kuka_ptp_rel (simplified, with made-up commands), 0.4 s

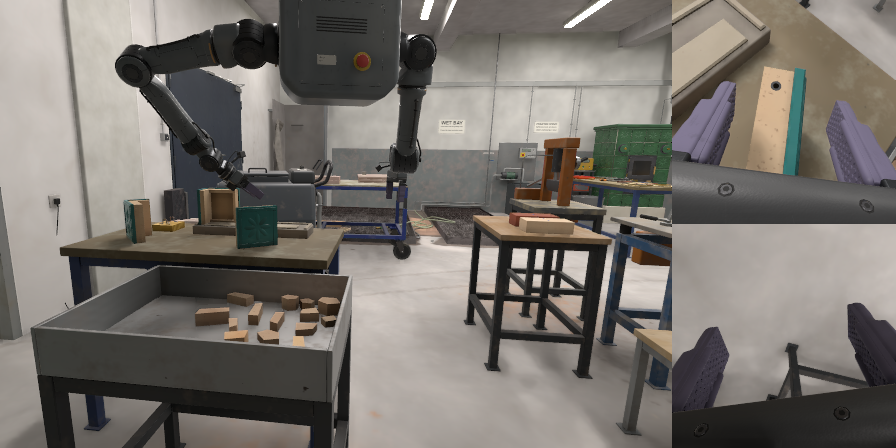R joints 15 2 13 85 5 -99 59, 511 -343 947, 2 3 -100, 97 23 3, 94. L joints 50 81 -105 113 -7 16 -141, 332 258 984, 27 -74 -62, -94 -34 0, 72. Torso joints 602. Base. Camera -1138 155 1141, 97 -14 -18, -14 -99 1

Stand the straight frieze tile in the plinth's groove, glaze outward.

L: PTP_REL {A1 -2.47, A2 -3.57, A3 -0.71, A4 -4.58, A5 2.70, A6 1.09, A7 -1.02}
